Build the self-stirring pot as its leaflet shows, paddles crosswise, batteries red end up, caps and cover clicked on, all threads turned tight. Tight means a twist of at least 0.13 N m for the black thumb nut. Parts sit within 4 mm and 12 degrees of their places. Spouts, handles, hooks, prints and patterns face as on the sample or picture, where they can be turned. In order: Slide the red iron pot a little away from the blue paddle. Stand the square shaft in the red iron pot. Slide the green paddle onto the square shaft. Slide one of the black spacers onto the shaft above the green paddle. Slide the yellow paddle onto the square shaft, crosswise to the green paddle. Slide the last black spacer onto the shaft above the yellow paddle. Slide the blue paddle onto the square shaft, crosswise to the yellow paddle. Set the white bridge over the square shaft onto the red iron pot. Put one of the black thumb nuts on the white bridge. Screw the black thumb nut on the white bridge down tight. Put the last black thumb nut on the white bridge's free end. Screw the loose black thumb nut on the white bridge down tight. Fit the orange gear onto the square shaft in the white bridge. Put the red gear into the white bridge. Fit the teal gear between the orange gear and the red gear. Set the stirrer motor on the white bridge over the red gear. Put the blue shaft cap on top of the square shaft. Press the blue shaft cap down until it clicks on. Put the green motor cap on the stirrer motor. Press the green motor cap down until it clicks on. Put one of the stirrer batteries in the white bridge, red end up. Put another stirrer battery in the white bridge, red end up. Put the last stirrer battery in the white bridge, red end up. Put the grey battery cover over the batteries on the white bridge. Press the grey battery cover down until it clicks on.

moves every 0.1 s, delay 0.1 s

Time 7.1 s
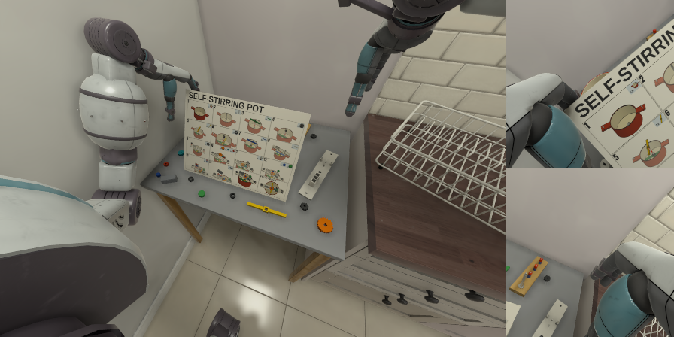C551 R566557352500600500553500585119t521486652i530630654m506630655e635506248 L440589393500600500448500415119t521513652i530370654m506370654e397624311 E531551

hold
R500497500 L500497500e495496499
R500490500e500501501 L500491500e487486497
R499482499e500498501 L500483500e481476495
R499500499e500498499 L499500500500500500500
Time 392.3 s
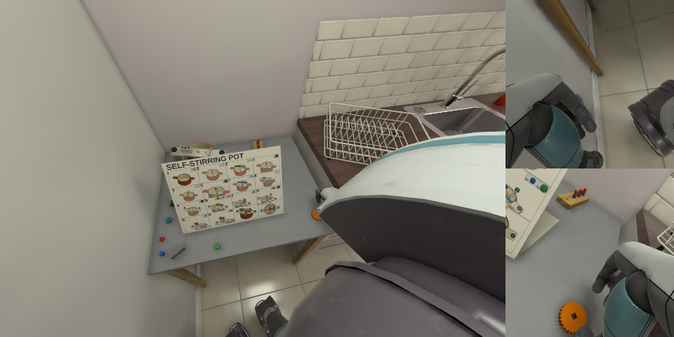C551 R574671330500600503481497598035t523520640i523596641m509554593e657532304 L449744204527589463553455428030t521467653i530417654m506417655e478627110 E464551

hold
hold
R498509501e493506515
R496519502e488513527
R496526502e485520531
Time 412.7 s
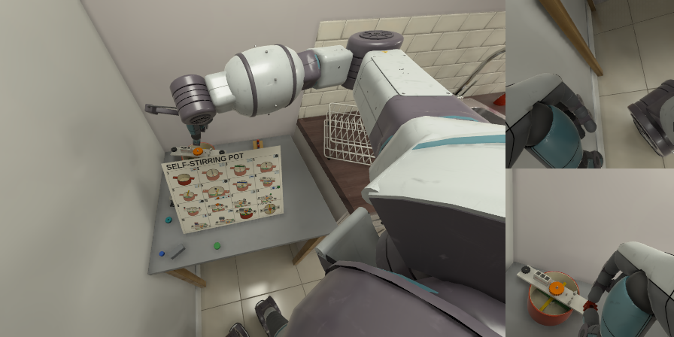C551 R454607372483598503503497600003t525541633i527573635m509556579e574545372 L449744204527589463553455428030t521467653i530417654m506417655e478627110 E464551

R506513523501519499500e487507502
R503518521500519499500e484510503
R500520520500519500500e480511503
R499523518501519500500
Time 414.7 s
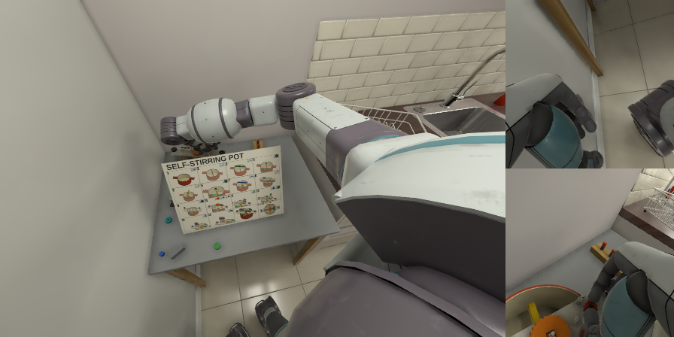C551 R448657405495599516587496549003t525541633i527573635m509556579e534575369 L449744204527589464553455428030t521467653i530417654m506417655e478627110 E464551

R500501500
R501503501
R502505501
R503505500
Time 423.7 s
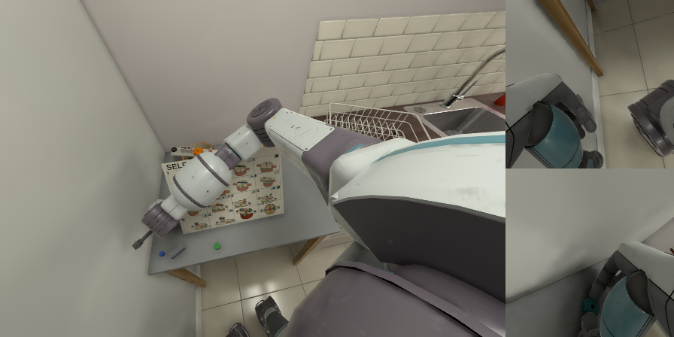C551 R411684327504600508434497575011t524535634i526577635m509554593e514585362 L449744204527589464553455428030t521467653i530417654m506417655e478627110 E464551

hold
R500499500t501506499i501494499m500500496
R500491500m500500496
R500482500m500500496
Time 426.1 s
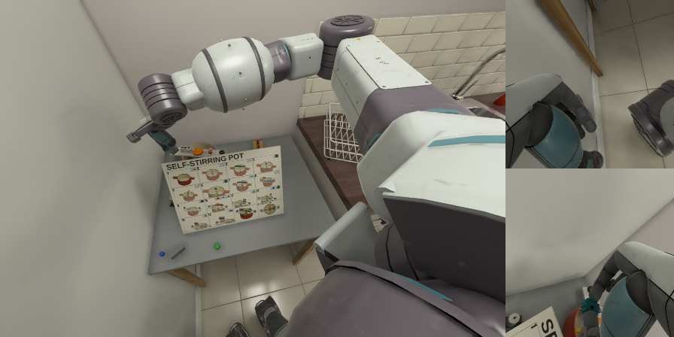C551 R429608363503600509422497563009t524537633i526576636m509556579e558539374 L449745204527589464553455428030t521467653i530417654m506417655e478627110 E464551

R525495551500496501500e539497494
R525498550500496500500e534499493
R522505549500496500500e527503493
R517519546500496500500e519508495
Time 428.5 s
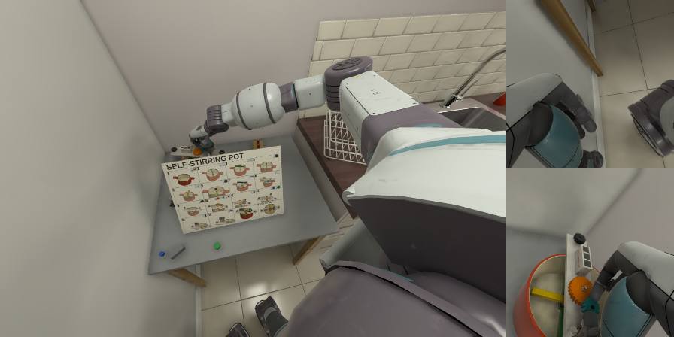C551 R441658407502600509413497550009t524537633i526576635m509556579e568561372 L449744204527589464553455428030t521467653i530417654m506417655e478627110 E464551

R501505500
R501506500
R500506500
R500507500
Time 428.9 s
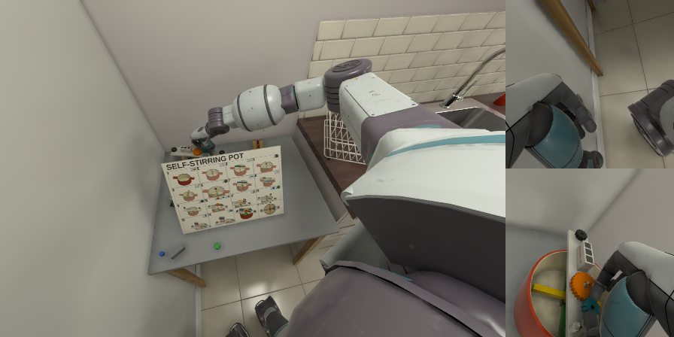C551 R442660408502600509413497550009t524537633i526576635m509556579e568562372 L449744204527589464553455428030t521467653i530417654m506417655e478627110 E464551

R500500500
R500500500500500500500
hold
R500500500
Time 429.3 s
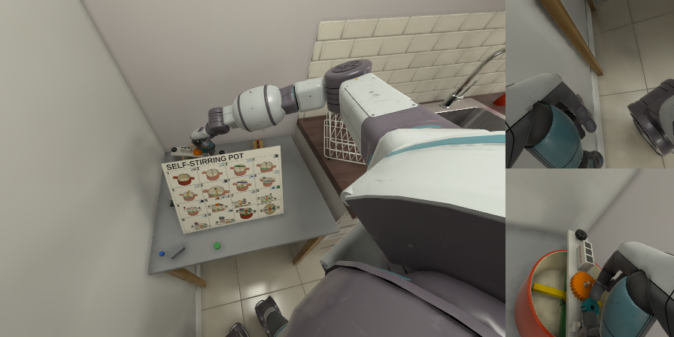C551 R442660407502600509413497550009t524536633i527576635m509556579e568562372 L449745204527589463553455428030t521467653i530417654m506417655e478627110 E464551

hold
hold
hold
R500498500
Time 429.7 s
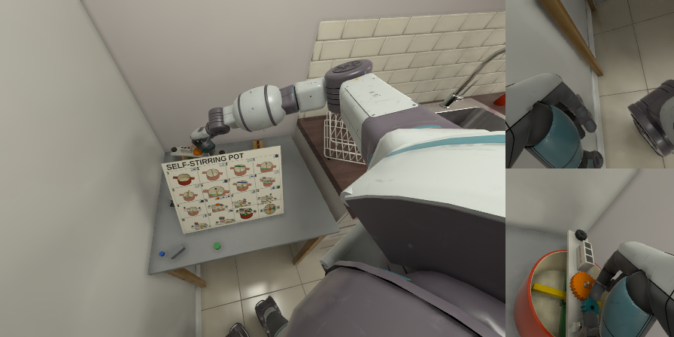C551 R442660407502600510413497550009t524536633i526576635m509556579e568562371 L449744204527589464553455428030t521467653i530417654m506417655e478627110 E464551

R500496500
R499496500501500500500
R499498500501500499500
R500502499 L500500500
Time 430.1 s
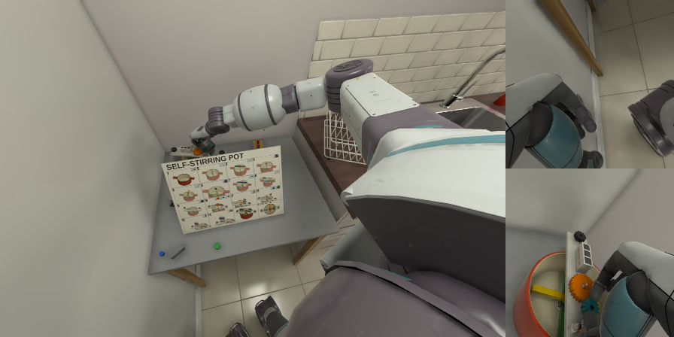C551 R442659407502599510413496550009t524537633i526576635m509556579e569562371 L449744204527589464553455428030t521467653i530417654m506417655e478627110 E464551

R500504500
R500505500
R500505500
R500506500
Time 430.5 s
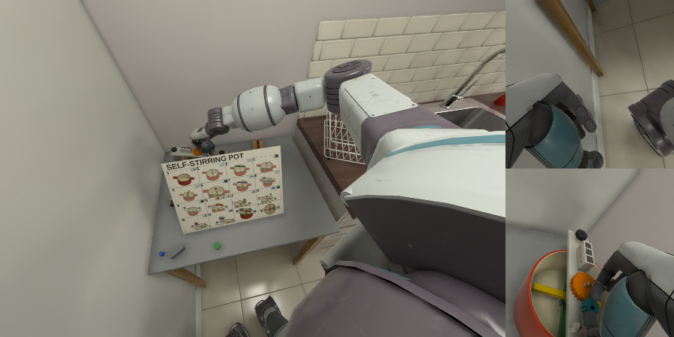C551 R442660407502599510413497550009t524537633i526576635m509556579e568562371 L449744204527589464553455428030t521467653i530417654m506417655e478627110 E464551

R500508500
R500500500
hold
hold
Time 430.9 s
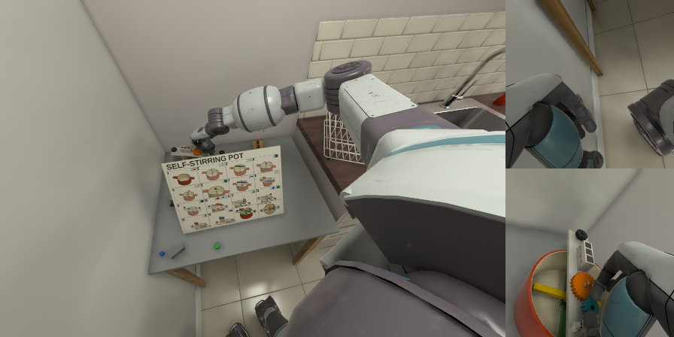C551 R442660408502599510413497550009t524536633i526576635m509556579e568562372 L449745204527589463553455428030t521467653i530417654m506417655e478627110 E464551

hold
hold
hold
R500500500
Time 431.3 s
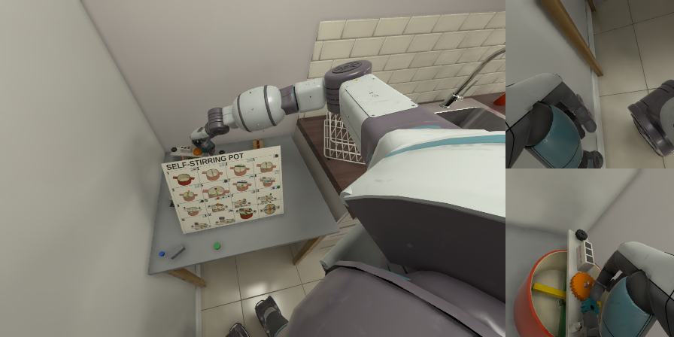C551 R442660407502599510413497550009t524536633i526576635m509556579e568562372 L449744204527589464553455428030t521467653i530417654m506417655e478627110 E464551

R500498500
R500496499
R500496498501500499500
R501499498 L500500500
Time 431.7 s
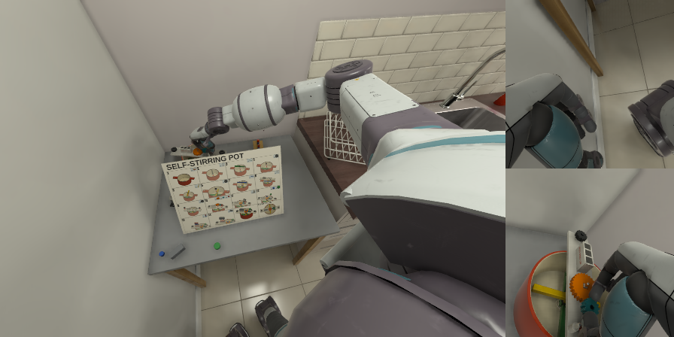C551 R442659407503599511413497550009t524537633i526576635m509556579e568562371 L449744204527589464553455428030t521467653i530417654m506417655e478627110 E464551

R500503499500500499500
R500505500
R500506500
R500507500
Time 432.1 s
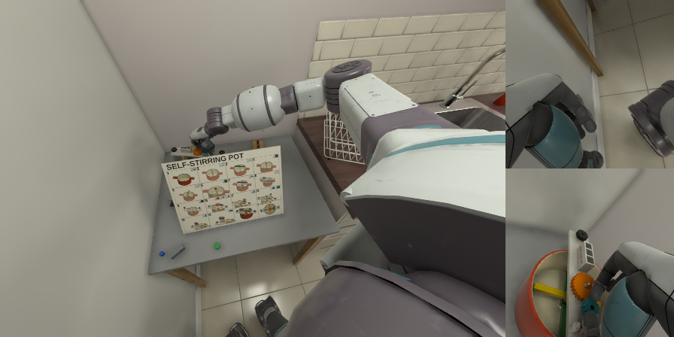C551 R442659407504599511413498550009t524537633i526576635m509556579e568562372 L449744205527589464553455428030t521467653i530417654m506417655e478627110 E464551

R500506499
R500500499
hold
hold
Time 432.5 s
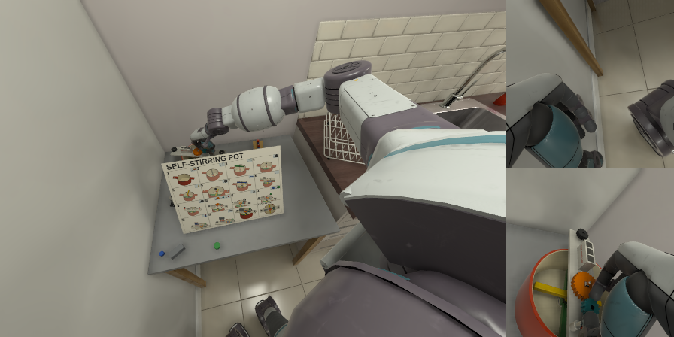C551 R442660407504599511413498550009t524537633i526576635m509556579e568563372 L449745204527589463553455428030t521467653i530417654m506417655e478627110 E464551

hold
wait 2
R500499499
R500497499
R500496500
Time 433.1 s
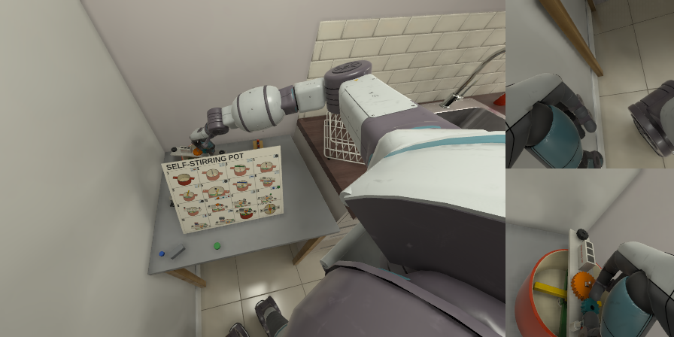C551 R442660407504599511413498550009t524537633i526576635m509556579e568562371 L449744204527589464553455428030t521467653i530417654m506417655e478627110 E464551

R499497502501500498500
Rt502505499i501495498
R499502502
R499505501
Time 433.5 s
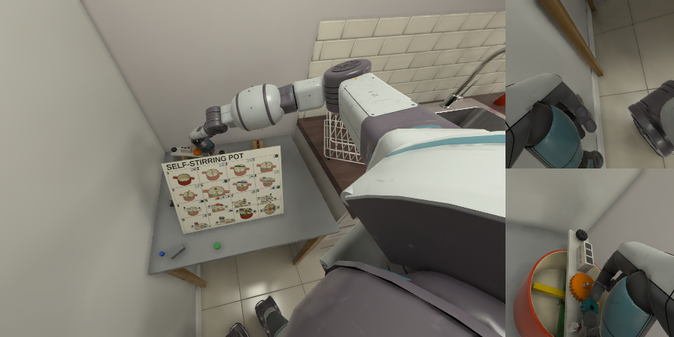C551 R442659407505599512413499550009t525536634i526576635m509556579e567562372 L449744205527589464553455428030t521467653i530417654m506417655e478627110 E464551

R500505500t500506497i501494498
R500500500t500508497i501494498 L500500500
hold
hold
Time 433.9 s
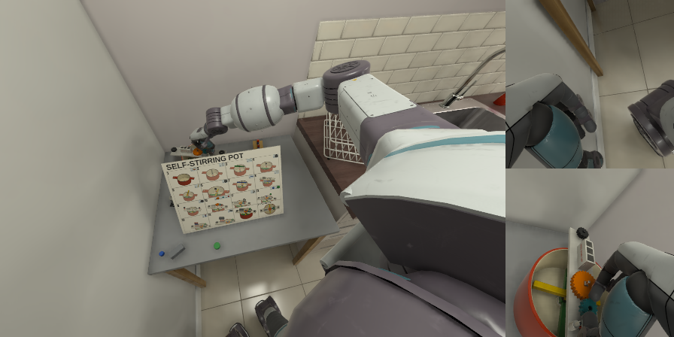C551 R442660408506599511413499550009t525536634i527575635m509556579e567562372 L449744204527589463553455428030t521467653i530417654m506417655e478627110 E464551

hold
hold
hold
R499499500
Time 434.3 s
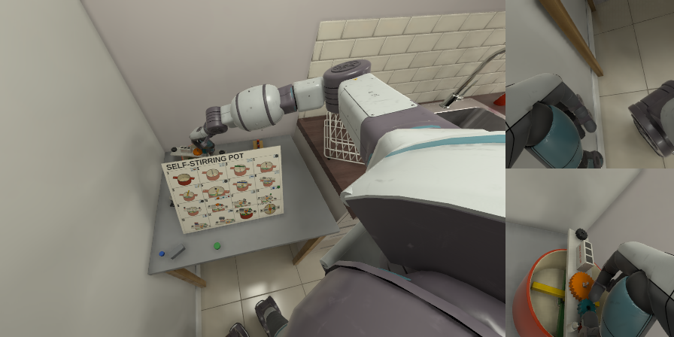C551 R442659408506599512413499550008t524537634i527575636m509556579e567562372 L449744205527589464553455428030t521467653i530417654m506417655e478627110 E464551

R499497500
R500496500
R501497502t501506497i501495497
R501500503t501504498i501497498
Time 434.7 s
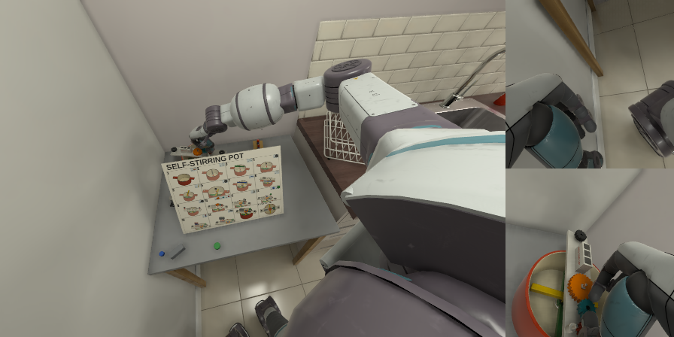C551 R442658408505599512413499550008t524537634i527575636m509556579e567562372 L449744205527589464553455428030t521467653i530417654m506417655e478627110 E464551

R501503503m500499501
R500505501m500499502
R500506500
R500506499
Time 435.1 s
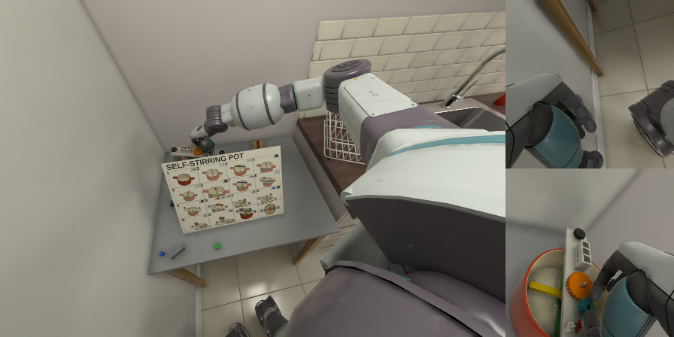C551 R442659409505599512413499550008t525537633i527575635m509555580e567562372 L449744205527589464553455428030t521467653i530417654m506417655e478627110 E464551

R500507499t501505499i500496498
R499507500t501504499m500500499
R500500500
R500500500i500497500
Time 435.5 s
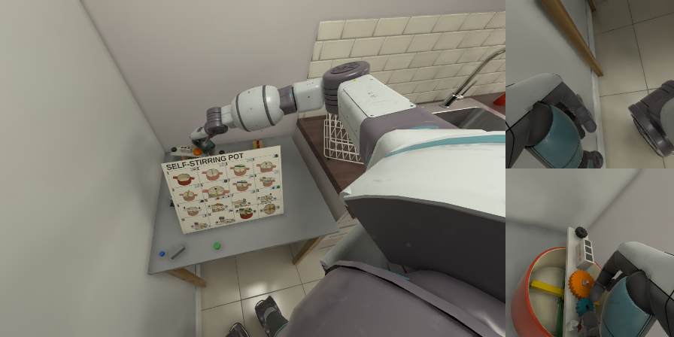C551 R442660409505599512413499550008t524536633i527574634m509555580e567563372 L449744205527589464553455428030t521467653i530417654m506417655e477627111 E464551

hold
Rt501505498
hold
hold
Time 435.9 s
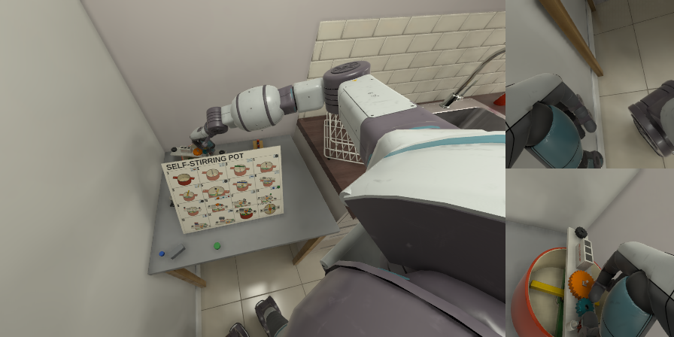C551 R442660408505599512413499550008t525537634i527574635m509555580e567563372 L449744205527589464553455428030t521467653i530417654m506417655e478627110 E464551

Rt501506498i501497498
R499503500i501496498m500501499
R499505500t501507498i501495498
R500505500t501508497i501495498
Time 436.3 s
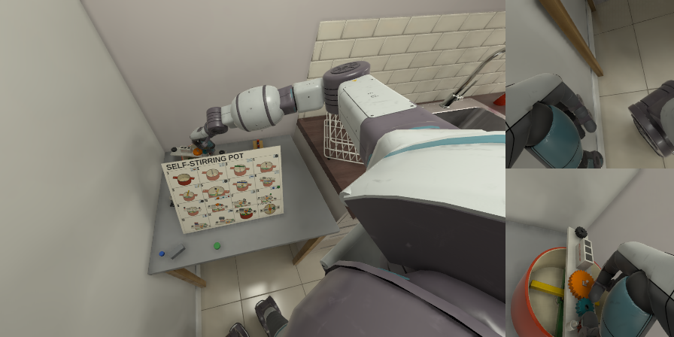C551 R442660409505599512413499550008t525536634i527574635m509556579e567563372 L449744205527589464553455428030t521467653i530417654m506417655e477627110 E464551

hold
R500505500500500500500
hold
Rt501506498i500496499
R499504500t500502499i500498499
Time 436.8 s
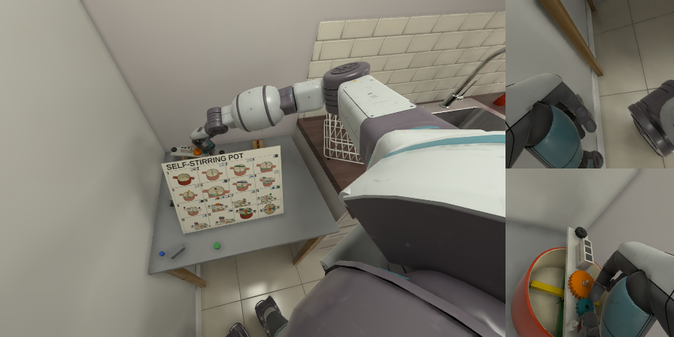C551 R442660409505599512413498550008t525537634i527574635m509556579e567563372 L449744205527589464553455428030t521467653i530417654m506417655e477627111 E464551

Rt500499500i500501500
hold
Rt500499500
Rt501498501i500502501
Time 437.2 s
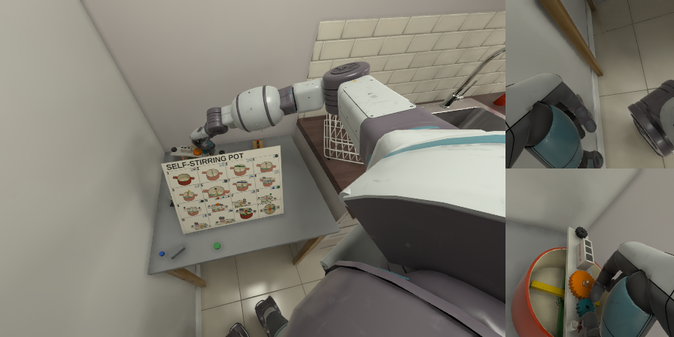C551 R442660409505599512413499550009t524536633i527574634m509556579e567563372 L449744204527589464553455428030t521467653i530417654m506417655e478627111 E464551

Rt501496501i500505501
Rt501492502i499511501m500499504
Rt500493501i498512501m500500507
R501503501i498510501m500500507
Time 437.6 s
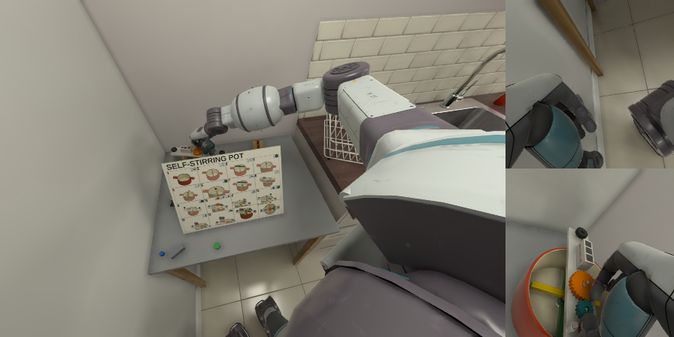C551 R442660408505599512413499550014t524532633i527578634m509556580e567563372 L449744205527589464553455428030t521467653i530417654m506417655e478627111 E464551

Rt500497500i498507501m500500507
Rt500499500i499504502m499499506
Rm499499505
Ri499501502
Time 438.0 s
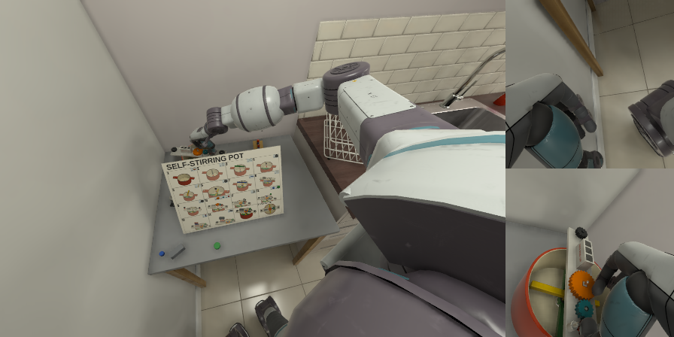C551 R442660409505599512413499550023t524528633i525587634m509555590e567563372 L449744205527589464553455428030t521467653i530417654m506417655e478627111 E464551

Rt500501500i499501502
Ri499500502
Rt500502500
Rt500503500i499500502
Rt500499500i499504502
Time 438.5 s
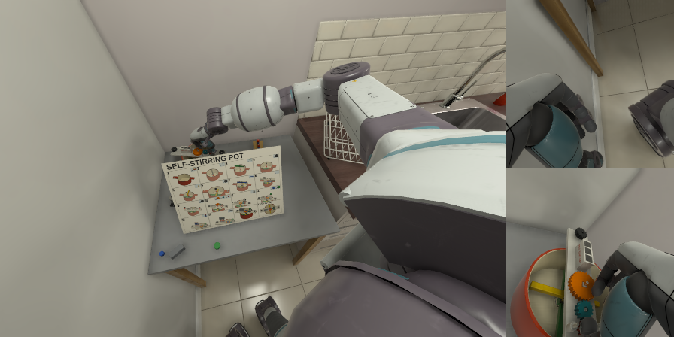C551 R442660409504599512413498550020t524530633i525586635m508554592e567563372 L449744205527589464553455428030t521467653i530417654m506417655e478627111 E464551

R501500500t500499500
R501494500
R500486501
R500479501i500500499
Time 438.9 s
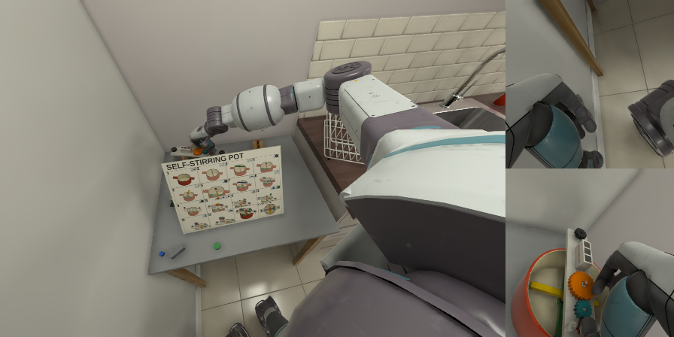C551 R442658408505599512413498550022t524529633i525590637m508554592e568563371 L449744204527589464553455428030t521467653i530417654m506417655e478627110 E464551

R500483500i500498499
R501492500i500498499
hold
hold
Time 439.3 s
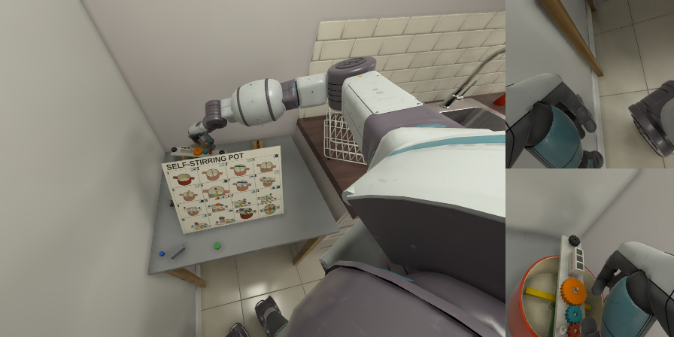C551 R442653409505599512413499550022t524529633i525588636m508554592e569560372 L449744205527589464553455428030t521467653i530417654m506417655e478627111 E464551

hold
hold
Re498495501
Re495487503
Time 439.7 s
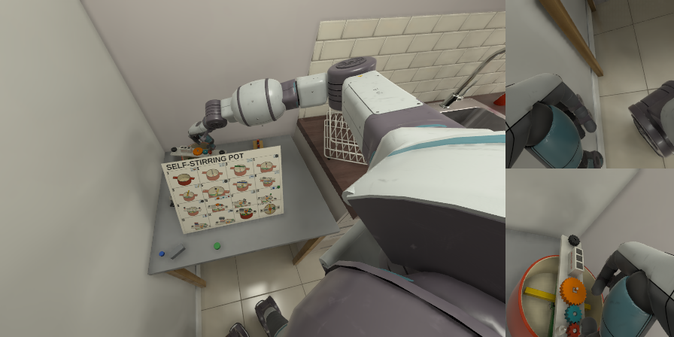C551 R442653408505599512413499550022t524529633i525588636m508554592e569560372 L449744205527589464553455428030t521467653i530417654m506417655e478627110 E464551

R499500500e492480504
Re490477504
Re489476503
Re489476503
